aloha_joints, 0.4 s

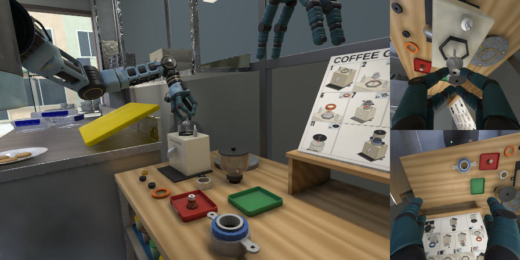R joints 98 12 -74 57 -93 109 136, 564 -78 389, 0 0 -100, 0 100 0, 112, tips 19 -66 131, 19 66 131, -19 66 131, -19 -66 131. L joints 42 58 -23 71 -95 93 23, 536 420 227, 19 -42 -88, 91 41 0, 17, tips 18 15 131, 19 -17 132, -19 -7 128, -19 7 129. Torso joints 738. Base. Camera 256 -387 324, 35 92 -18, 93 -36 -6
[0.738, 1.010, -0.398, 1.237, -1.650, 1.617, 0.402, 0.15, 0.018, 0.015, 0.131, 0.019, -0.017, 0.132, -0.019, -0.007, 0.128, -0.019, 0.007, 0.129, 1.717, 0.206, -1.296, 0.992, -1.618, 1.903, 2.368, 1.00, 0.019, -0.066, 0.131, 0.019, 0.066, 0.131, -0.019, 0.066, 0.131, -0.019, -0.066, 0.131, 0.738, 0.000, 0.000, 0.000]

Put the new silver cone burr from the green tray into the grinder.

[0.728, 1.011, -0.398, 1.237, -1.649, 1.607, 0.398, 0.02, 0.018, 0.009, 0.129, 0.019, -0.006, 0.128, -0.019, -0.006, 0.128, -0.019, 0.006, 0.128, 1.716, 0.207, -1.296, 0.993, -1.618, 1.903, 2.369, 1.00, 0.019, -0.066, 0.131, 0.019, 0.066, 0.131, -0.019, 0.066, 0.131, -0.019, -0.066, 0.131, 0.738, 0.000, 0.000, 0.000]
